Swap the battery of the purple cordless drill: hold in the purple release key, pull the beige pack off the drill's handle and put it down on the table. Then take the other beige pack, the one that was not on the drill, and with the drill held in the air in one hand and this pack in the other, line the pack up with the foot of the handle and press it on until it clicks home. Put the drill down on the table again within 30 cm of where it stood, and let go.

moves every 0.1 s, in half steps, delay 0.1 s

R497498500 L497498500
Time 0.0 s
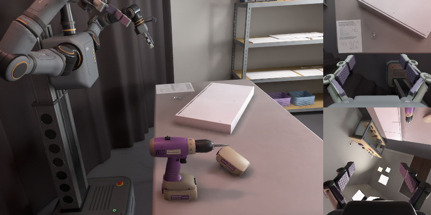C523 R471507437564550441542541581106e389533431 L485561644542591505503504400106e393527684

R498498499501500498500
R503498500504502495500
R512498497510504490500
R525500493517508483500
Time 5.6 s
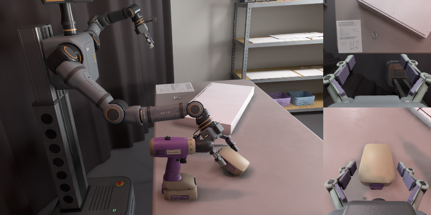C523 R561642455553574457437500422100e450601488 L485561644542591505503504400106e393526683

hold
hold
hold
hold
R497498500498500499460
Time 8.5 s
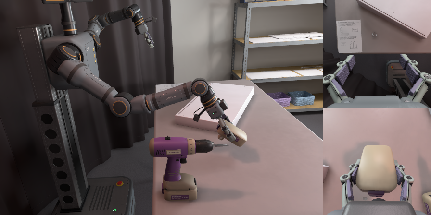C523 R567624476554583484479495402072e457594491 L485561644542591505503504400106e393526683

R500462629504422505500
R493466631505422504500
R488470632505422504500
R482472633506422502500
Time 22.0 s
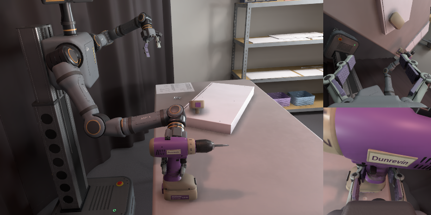C523 R505626421488544411402480503045e431611478 L487568626517577438567445450106e404550686

L502492460418464579500
L499490474443478557500
L498494486468490534500
hold
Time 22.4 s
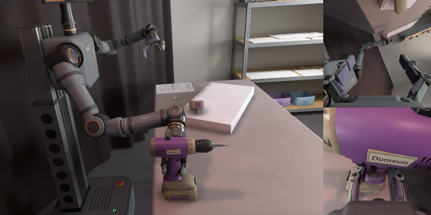C523 R505626421488544411402480503045e431611478 L488567620506547412593467488106e409567684

L497498498
hold
hold
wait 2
L496498499
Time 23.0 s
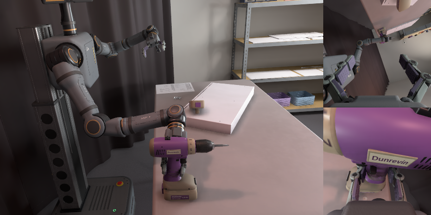C523 R505626421488544411402480503045e431611478 L488567619504544410595470490106e410570682

L493496500
hold
hold
L496498499
hold
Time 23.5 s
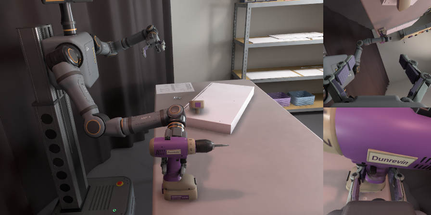C523 R505626421488544411402480503045e431611478 L488567619504544410595470489106e409569683

hold
R501472498
R504444501501498498500
R520414507505486496500
R536396522509474491500
R552400538511462488500
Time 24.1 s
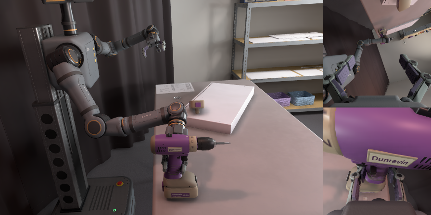C523 R507622421489546412402479501045e432610477 L488567618504544410595470489106e409569683

R560416546511456485500
R567432554512452484500
R567444557510450483500
R566446563510448483500
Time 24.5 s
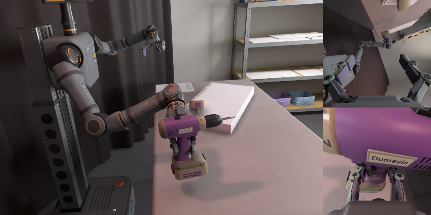C523 R516609427512552415404485477045e433608475 L488567619504544410595470489106e409568683

R562446568509448481500
R559442575507446480500
R557442581507448478500
R554442589507448478500
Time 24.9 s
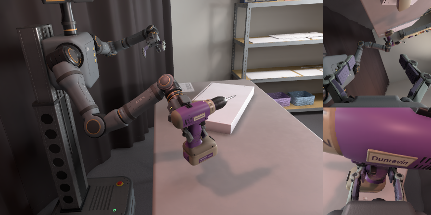C523 R527602437540554426414494449045e432609475 L488567619504544410595470489106e409569683

R550444594509448477500
R548448600512450477500
R548452604517450477500 L493498502497498500500
R546458610522452477500 L503494500490492510500
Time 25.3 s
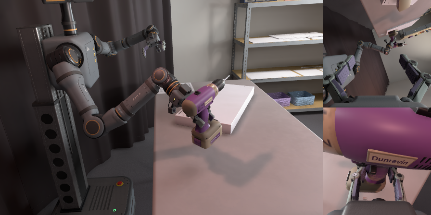C523 R536595452565551443432505427045e431610475 L488567619504544410595470489106e409569683

R543462613528454478500 L512490497482484521500
R541466617533456479500 L526484494471476536500
R538470617536458482500 L535480493463472547500
R535472618539460484500 L540478492457472555500
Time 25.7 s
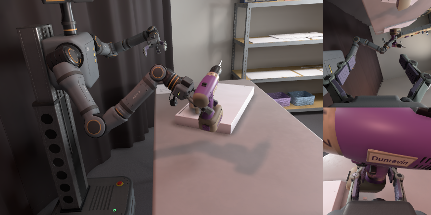C523 R544590469582549469455521413045e432610478 L490566618506537407598479498106e410571682

R532474615543464485500 L543478492454474560500
R529474613547466487500 L543478492454478563500
R526474610548468488500 L543480492453482565500
R523474608550470492500 L541482491453486565500
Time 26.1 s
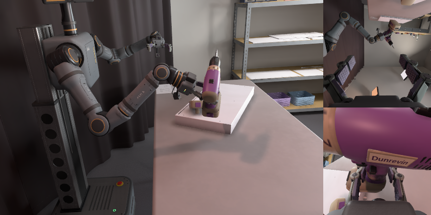C523 R551588487589546498475543413045e435610482 L498563617512516402598514514106e414582677

R520472604551472495500 L541482491450488565500
R517470602552474496500 L541482491450492565500
R515470598554476497500 L541484491452496566500
R512468595554478500500 L543486489452500566500
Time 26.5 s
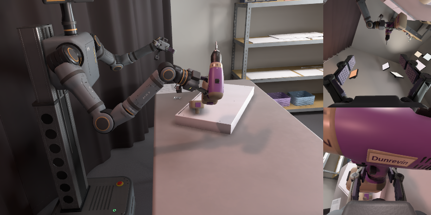C523 R555586504588541524490565425045e438609486 L506560615517495402584552512106e419591670

R512466593553478502500 L541488488452504566500
R510464591554480505500 L542490486450508565500
R508462588554480505500 L541492485450512565500
R506462586554480507500 L539492484450516562500
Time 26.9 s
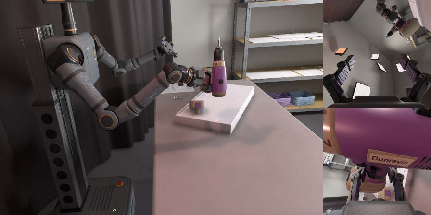C523 R558583519583533545496584445045e442608491 L514559613521475406558581492106e424598661

R505458581554480507500 L537494483450518562500
R504458580553482509500 L537494480451520561500
R503454577553482512500 L538496478452524562500
R502454576552482513500 L538496476452528559500
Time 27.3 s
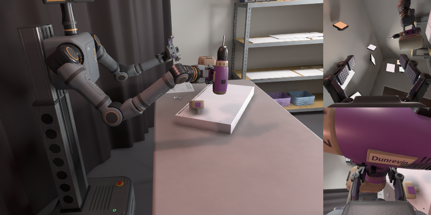C523 R560579533576521562496596472045e445607496 L521558611525457413525589462106e428604651

R500452574552482513500 L537498473452530559500
R498450570552482513500 L537498470450532558500
R498448568552482513500 L534500468451534556500
R497444565551482515500 L533500465453536555500
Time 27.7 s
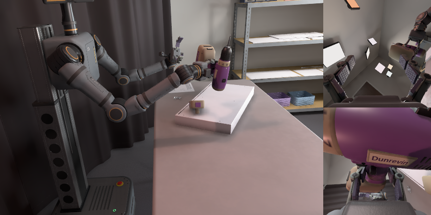C523 R561574544568508573490599499045e448604502 L529558606528443423487577438106e433607641

R497442565550482517500 L533500462453540555500
R497442562550482517500 L533500458452542552500
R496444559547482517500 L533498455452542552500
R495448551543484516500 L534496450452544549500
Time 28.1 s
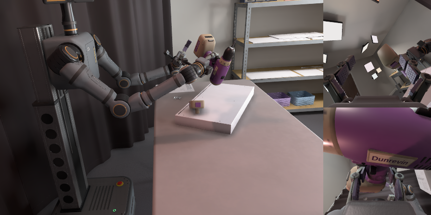C523 R562567555560492579479594526045e451602507 L535559601532432434451548427106e436609630

R497452542537486514500 L533490445454544546500
R495458534531488512500 L534480440458542541500
R496464526524490508500 L533468438465536534500
R494474518514494505500 L531454441478524523500
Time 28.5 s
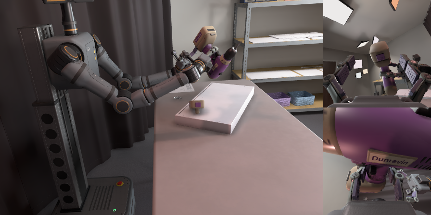C523 R562561562555479581468584544045e453599512 L542558592536425445425513435106e439609619

L527446450488514513500
L516456467
L505472484
hold
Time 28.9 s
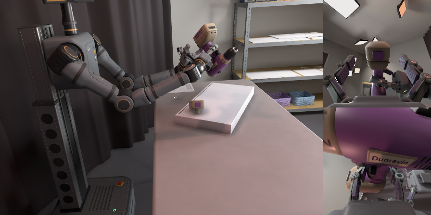C523 R562559564553475581464580548045e454598513 L547551583538423449418497444106e444606612

hold
hold
hold
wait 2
R492486501 L493494500
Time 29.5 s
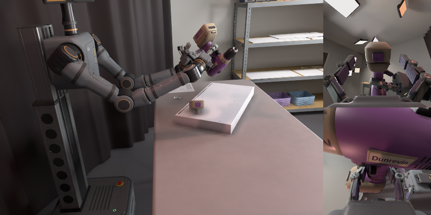C523 R562559564553475581464580548045e454598513 L548550583538423449418497443106e444606611

R490486500 L492492501
hold
R492488501
hold
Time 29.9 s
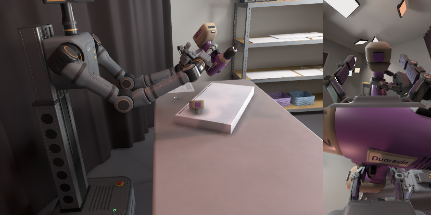C523 R562559564553475581464580549045e453599513 L547550583538423449418497443106e444606611

L494496498
hold
L495494496
L499478487
L507460478501498498500
L513444465
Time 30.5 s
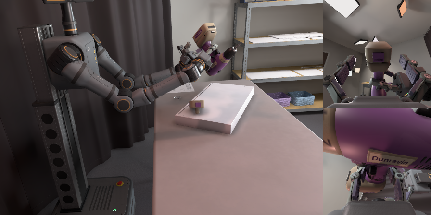C523 R562559565553475581464580548045e453599513 L548549582538423449418497443106e445606611

R496490499500500497500 L518436459
L518436459501498498500
L517442463
L515450469
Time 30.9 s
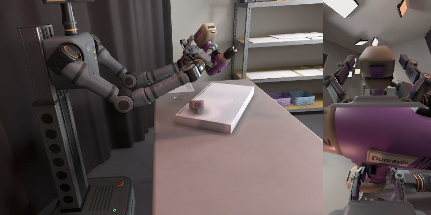C523 R562559564553474581465580549045e453598513 L552540576538423449418498442106e449602607

L512456474
L510462480
L506468482
R494490501497500498500 L503472485
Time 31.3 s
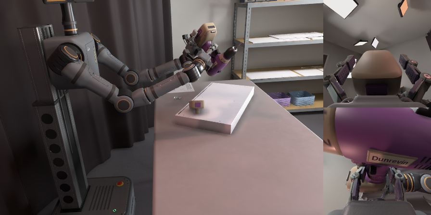C523 R562559564553474581465580549045e454598513 L555533571538423449419499442106e453597604

R494490501495500496500 L503476485
R494492501492500494500 L504476488
R493494502490498493500 L504474488
R492496501489498492500
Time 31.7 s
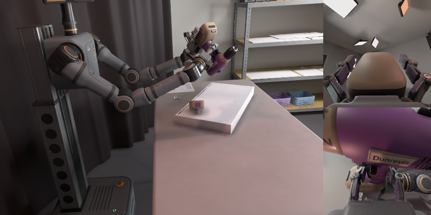C523 R562558564554475581465580549045e454598513 L556530569538423448418498442106e455595603

R490498503487498491500
L495484496
hold
hold
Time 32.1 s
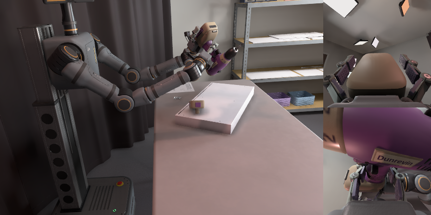C523 R562558564553475581466581547046e454598513 L557530569539424448419498442106e455594603

L495484496500500497460
L495484496500500497460
L494484495500500497460
L492484497500500497460
L492484497500500497490
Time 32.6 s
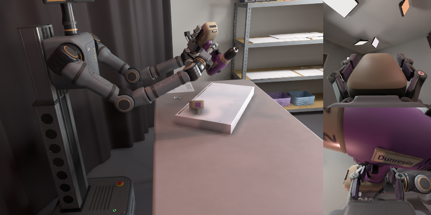C523 R562558564553475581466581547046e454598513 L557530569539424448418498442094e455594603

L492484497500500497490
L495484496500500497490
hold
hold
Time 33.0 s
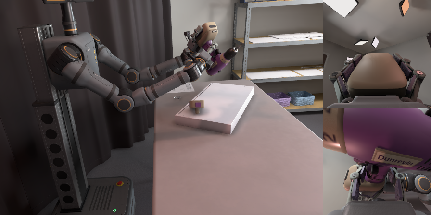C523 R562558564553475581466581547046e454598513 L557530569539424448419498442091e455594603

hold
L492484497
hold
hold
hold
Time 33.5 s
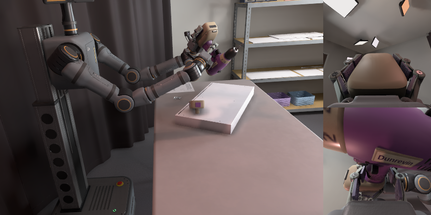C523 R562558564553475581466581547046e454598513 L557530569539424448419498442090e455594603

R492502504487500491500 L493482500
R492502504484500488500 L490478503
R492504504479498485500 L489474505
R493504502478498486500 L488470506
R493508500479498487500 L488468506
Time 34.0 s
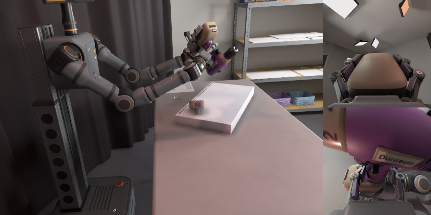C523 R562557564553476582468583545047e455597513 L557529569538423449419498442090e455594603

L488466506
R494514498484500491500
hold
L490472503
